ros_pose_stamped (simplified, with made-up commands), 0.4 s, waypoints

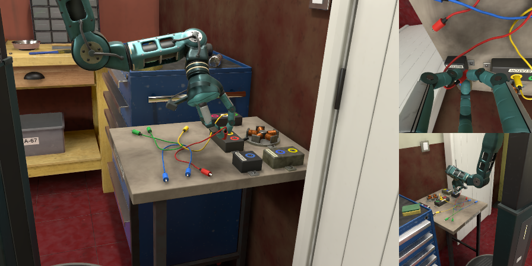R 491 -17 892, 43 -11 -89, 38 92 7, 11, tips 0 -15 152, 10 6 150, -13 8 152. Base. Camera 338 -949 1246, 9 93 -36, 100 -9 3
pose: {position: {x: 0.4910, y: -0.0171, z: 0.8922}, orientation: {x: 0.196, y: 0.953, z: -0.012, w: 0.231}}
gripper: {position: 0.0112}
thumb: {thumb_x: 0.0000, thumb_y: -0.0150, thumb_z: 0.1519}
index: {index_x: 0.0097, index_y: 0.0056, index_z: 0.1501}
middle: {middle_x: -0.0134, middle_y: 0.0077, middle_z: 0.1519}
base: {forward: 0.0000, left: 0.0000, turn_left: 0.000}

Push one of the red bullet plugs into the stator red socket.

pose: {position: {x: 0.4974, y: -0.0146, z: 0.8805}, orientation: {x: 0.064, y: 0.967, z: -0.092, w: 0.229}}
gripper: {position: 0.0000}
thumb: {thumb_x: 0.0000, thumb_y: -0.0127, thumb_z: 0.1510}
index: {index_x: 0.0088, index_y: 0.0050, index_z: 0.1497}
middle: {middle_x: -0.0115, middle_y: 0.0048, middle_z: 0.1511}
